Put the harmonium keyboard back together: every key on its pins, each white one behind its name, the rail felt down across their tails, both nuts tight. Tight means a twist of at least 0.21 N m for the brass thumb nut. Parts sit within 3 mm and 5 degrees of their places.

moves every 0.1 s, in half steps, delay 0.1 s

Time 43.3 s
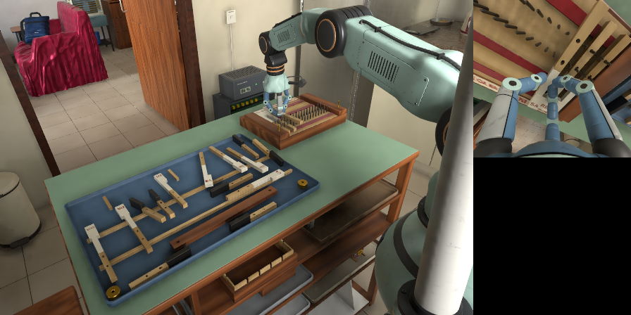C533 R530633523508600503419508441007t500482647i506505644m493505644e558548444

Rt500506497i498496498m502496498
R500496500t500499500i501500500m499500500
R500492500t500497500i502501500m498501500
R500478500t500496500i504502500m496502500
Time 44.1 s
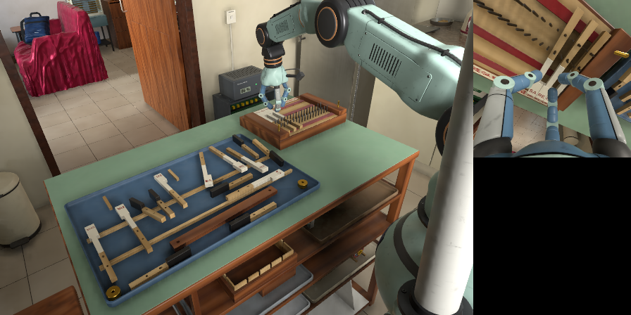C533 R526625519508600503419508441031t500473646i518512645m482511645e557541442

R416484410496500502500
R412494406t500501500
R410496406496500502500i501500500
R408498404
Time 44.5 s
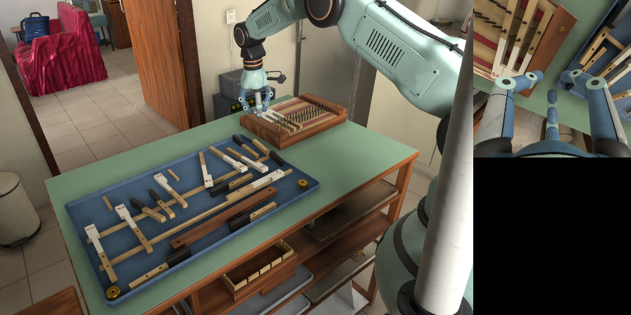C533 R508621500507600502419507441034t500474647i521513647m479513646e549528433

R410500406496500502500
R410500406
R410500406496500502500
R412500406494500502500
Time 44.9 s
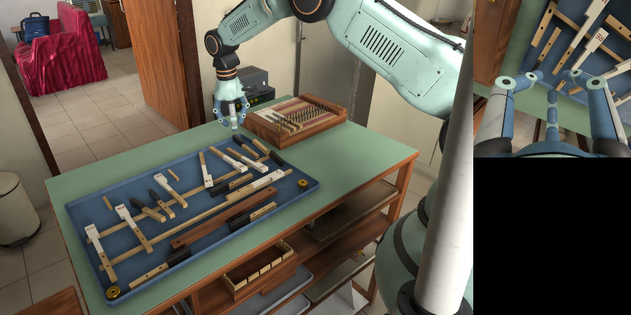C533 R488621480506600500419505441034t500474647i522513647m479513646e539523423

R410500404
R410500404496500502500
R410502404496500502500
R410502406496500502500
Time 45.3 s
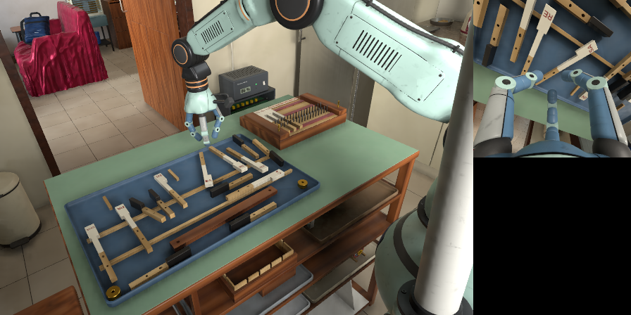C533 R469621459506600497419503441034t500474647i522513647m479513646e530524414

R410504406496500502500
R412516408
R419532417498500502500
R440550438498500502500
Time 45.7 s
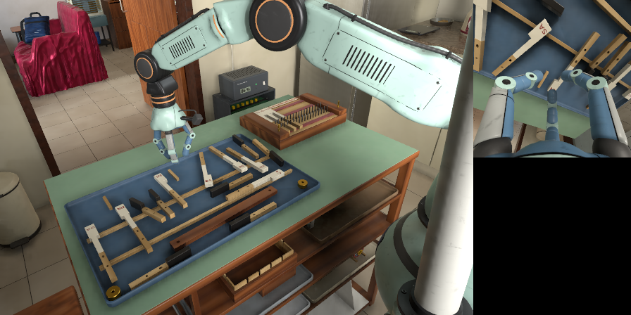C533 R449624439505600495419501441034t500474647i522513647m479513646e519530405

R466560464498500502500
R485552485
R496538496
R500518500
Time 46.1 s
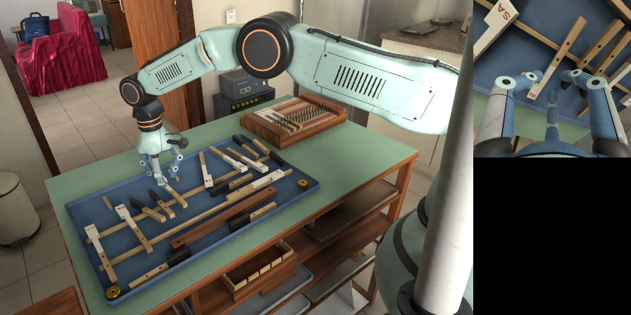C533 R443635432505600494419500441034t500475647i522513647m479513646e513541401

hold
hold
R502508498
R504518498500502500500
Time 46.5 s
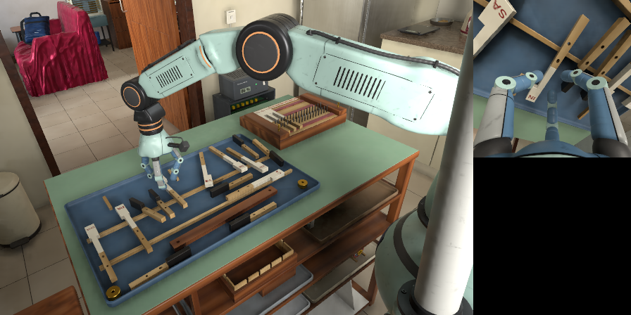C533 R443636432504600494419500441034t500475647i522513647m479513646e513542401

R504524498
R502524500
R500520500
R500514500
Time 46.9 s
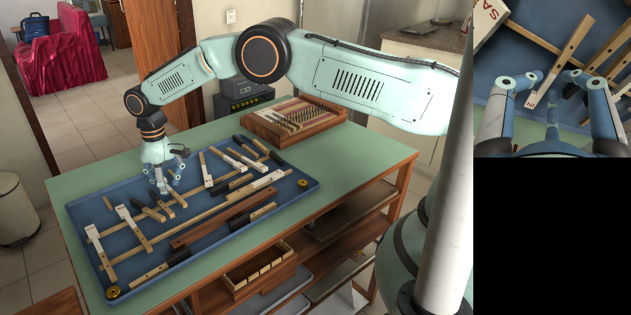C533 R443641432505600494419500442034t500475647i522513647m479513646e513544402

hold
hold
hold
Rt500505500i496498500m504497500
hold
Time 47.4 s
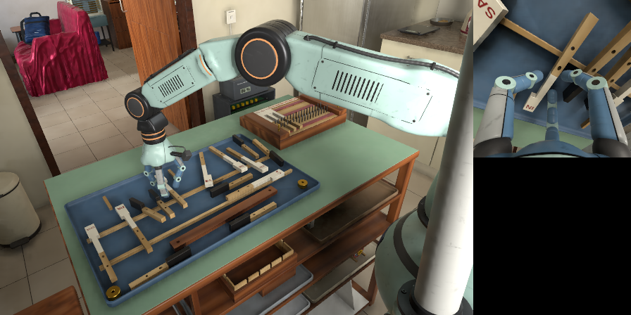C533 R443642432504600494419500442034t500475647i522513647m479513646e512545402

Rt500505500i496497500
Rt500505500i496497500m504498500
Rt500505500i496497500m504498500
Rt500505500i496498500m504498500
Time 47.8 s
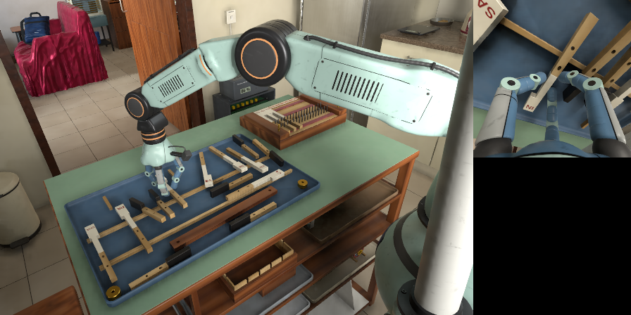C533 R443642432504600494419500442022t500481647i517510647m483509647e512545402

Rt500501500i495498500m504497500
Ri500500499m505497500
hold
Rm505496499
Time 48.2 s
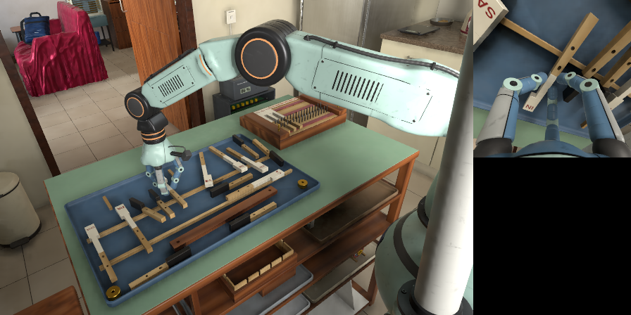C533 R443642432504600494419500442017t500482647i514509647m487508647e512545402

Rt500506497i495496498m504496497
Rt500511495i488493495m510493493
Rt500516492i483490491m515490489
Rt500516492i486490492m513489491
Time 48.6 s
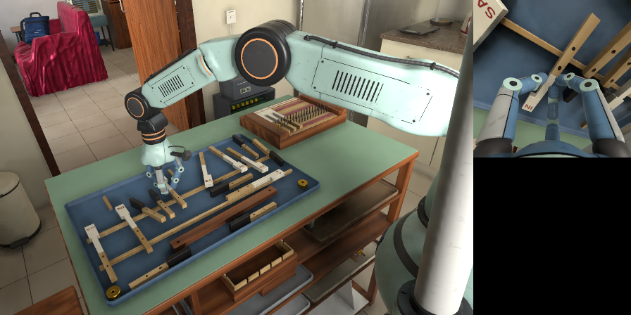C533 R443642432504600494419500442009t500483647i509507644m493507645e512545402

R500492500t500516492i492491495m508489494
R500478500i493491495m507489494
R504456504i493490495
R509432511t500515493m507488494
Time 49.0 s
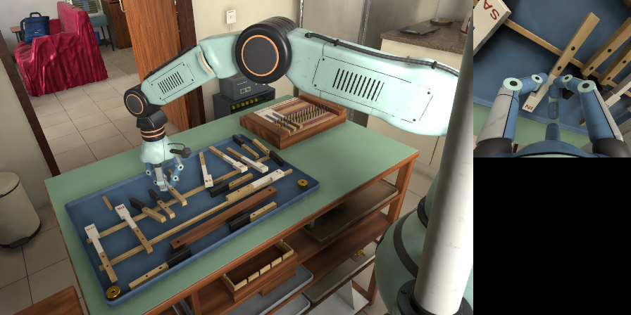C533 R444639432504600494419500442007t500483646i507507644m494506644e513543402

R526422526
R549426549502500500500i494489494m506487494
R570444571
R581468581
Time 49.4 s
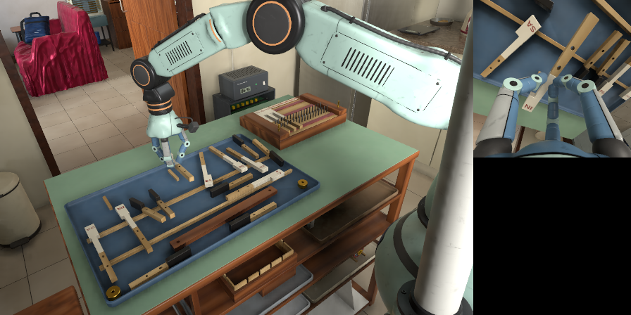C533 R451624440504600495419500442007t500483647i507506644m494506644e518531403

R585488586502500498500t500517492i495489495m505487494
R586496588
R586498588504500498500
R587500586504502498500t500517491i496489494m504487494
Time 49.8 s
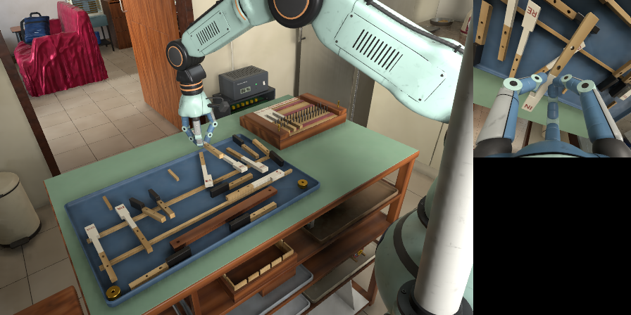C533 R470621458504600496419501442007t500482647i507505644m494505644e529523411

R585500586
R586500588504500498500i497489495m503487495
R588502588504500498500
R586500588504502500500
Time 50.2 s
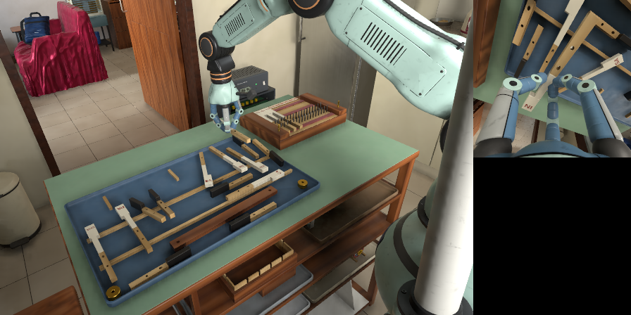C533 R489621477505600498418503442007t500482647i507505644m494505644e538521420

R586500588504502500500
R588500588504500498500t500518491i498488495m502488495
R586500588504500498500
R586500588
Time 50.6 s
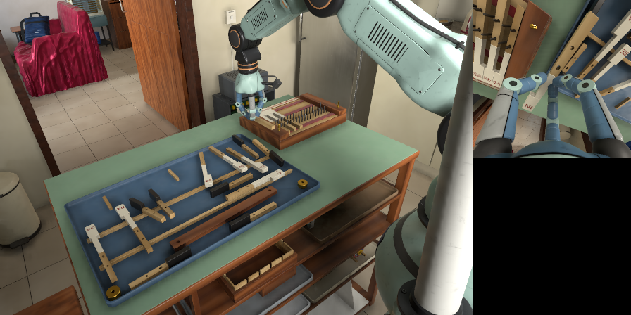C533 R508621496505600500418504443007t500482647i507505644m494505644e547522428

R589502586504500498500t500516492i489493492m511492491
R587504586
R577508579
R566514568504502500500
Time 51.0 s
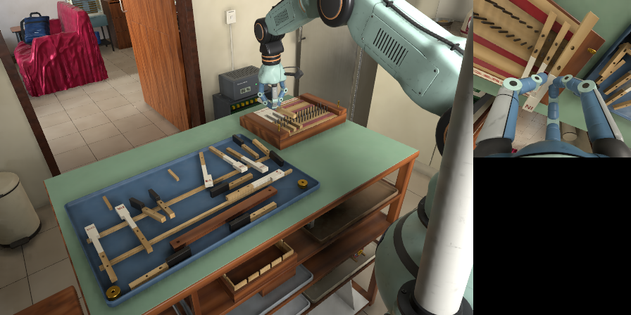C533 R525621512505600502418505443007t500483647i507506643m495506644e556529437

R547520547
R523524522
R506520506
R500510502
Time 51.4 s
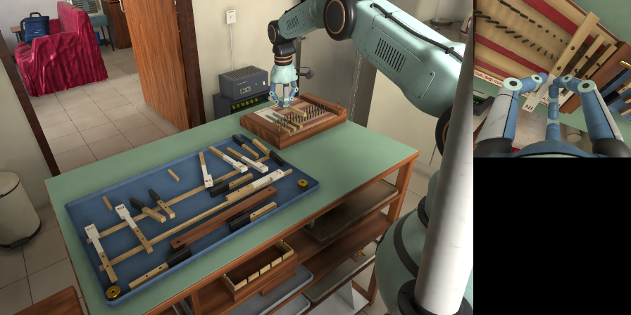C533 R535626523505600503417506444007t500483647i506506643m495506644e561538443

hold
hold
hold
R498506500502500498500
R498512500502502498500
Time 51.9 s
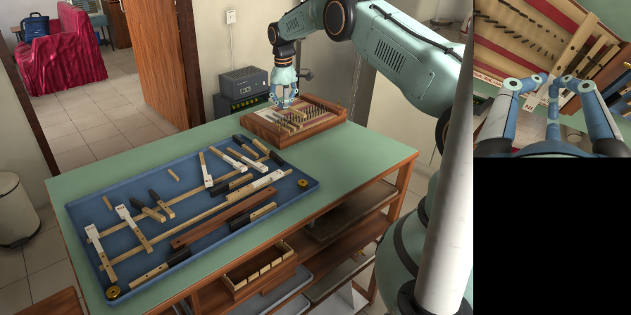C533 R535627523505600504417506444007t500483647i506506643m495506644e561539443

R498516500498502498500
R500518502496500496500
R498520504492500493500
R498518502490500493500
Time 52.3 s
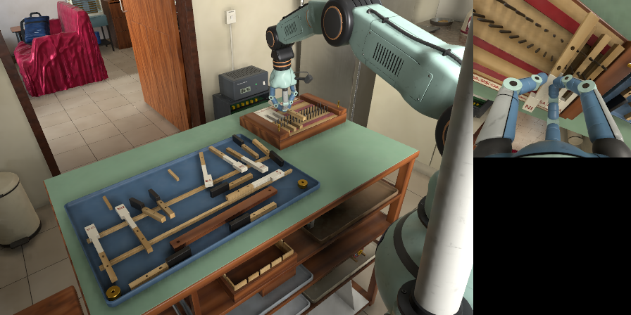C533 R535630523507600503417508444007t500483647i506506643m495506644e560542444

R498512500492498495500
R498504498496496498500i490492493m511491492
R500500498500496500500
R500500500
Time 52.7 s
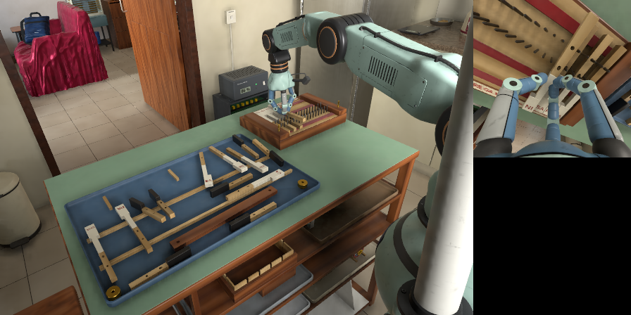C533 R535632523511599498418508443007t500483647i506506643m495506644e559552446

hold
hold
Rt500515493
R500498500t500510495i495495496m505494496
R500496500t500501498i505500501m494500501
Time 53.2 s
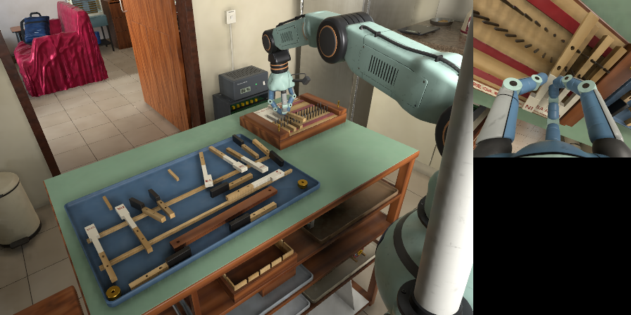C533 R535633523511599498419508442007t500483647i506506643m495506644e559551446

R500492500t500495500i512504503m487504503
R500478498t500494500i513505503m485505503
R495464492i513505503m486505502
R472456466i506502501m494502501
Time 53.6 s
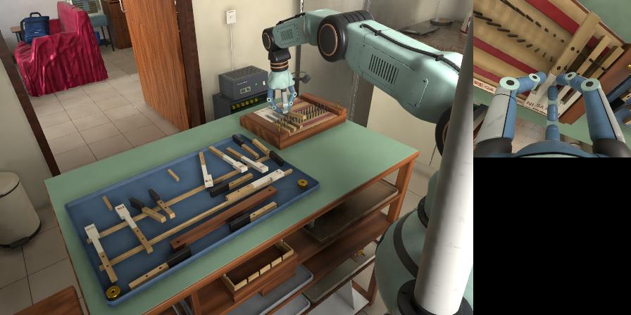C533 R535630523510599498419508442021t500479646i515509645m485509646e559550445

R446458438i501500500m499501500
R427468415500500502500t500501500m502500500
R418486402502500502500
R414496398502500502500i499500500
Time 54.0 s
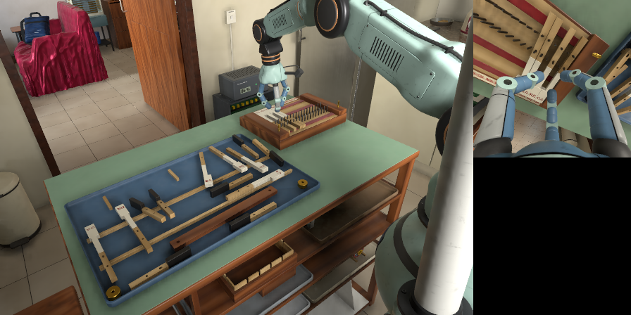C533 R524622512510600499419507442031t500477646i520511646m479512647e555533438

R414498398500500504500
R416498400500500504500
R416500400
R414500398500500504500
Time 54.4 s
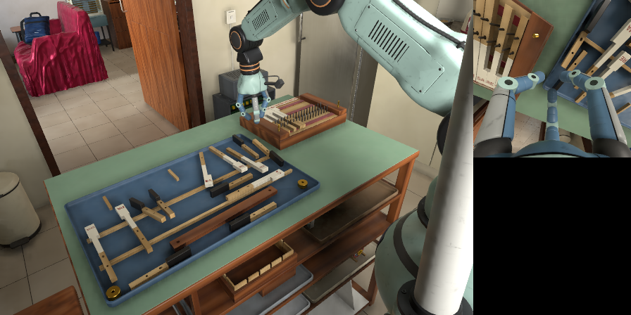C533 R506621490508600500419507442029t500478646i520511646m481512647e546520426

R414500398502500504500
R414500398502500504500
R414500400502500504500
R416500400500500504500
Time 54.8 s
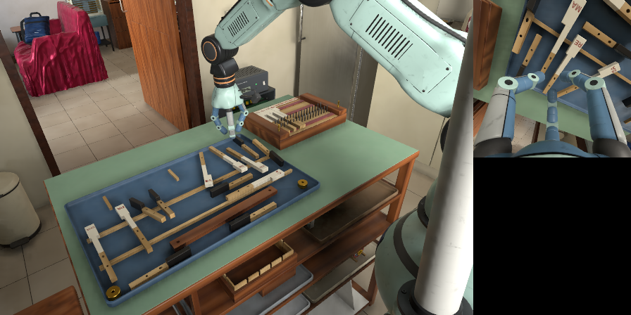C533 R487622468506600502419506442029t500478646i519511646m481512647e538515415

R416500400500500504500
R416500400502500506500
R414500398
R414498398502500504500
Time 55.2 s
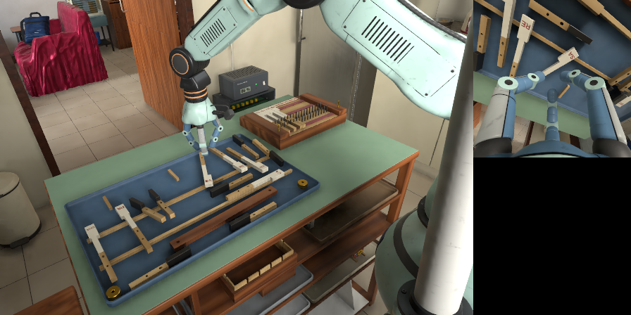C533 R469622446503600504418504442029t500478646i519511646m481512647e530514404

R416500400502500504500
R416502400502500506500
R416500400
R416500398500500504500
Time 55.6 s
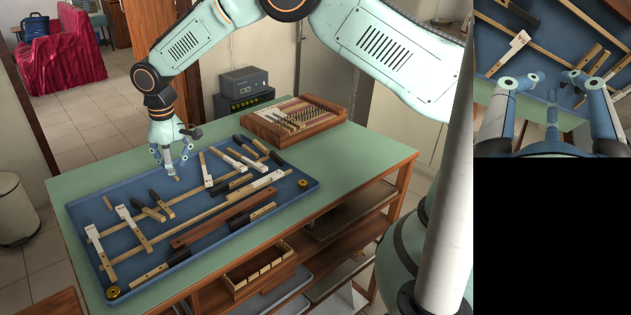C533 R450622425500600505418503442029t500478646i519511646m481512647e521517393

R414500398502500504500
R414502400502500504500
R414504398500500504500
R416512400500500504500
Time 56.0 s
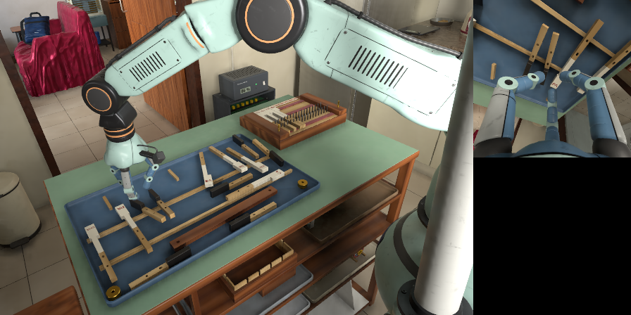C533 R431621403498600507418502443029t500478646i519511646m481512647e511526382

R420524405502500504500
R437544426
R459558451
R479554477500500504500
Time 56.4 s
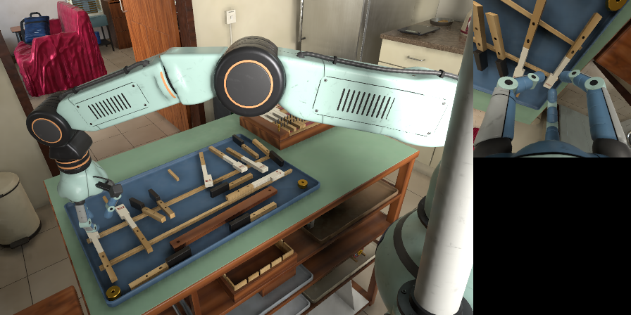C533 R415627383496600508418501443029t500478646i519511646m481512647e502547371

R492540493
R498520500
hold
hold
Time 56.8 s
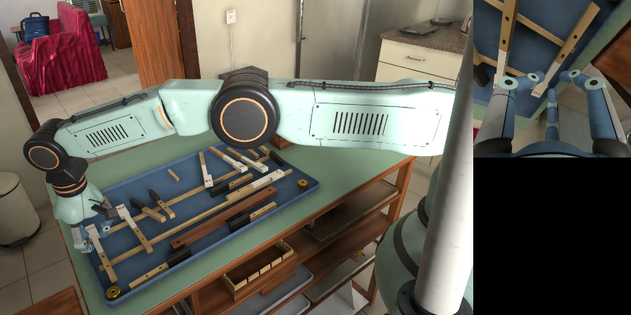C533 R412635380495600508418500443029t500478646i519511646m481512647e500556369

hold
R500508504500498500500
R498516506
R498518504500498500500
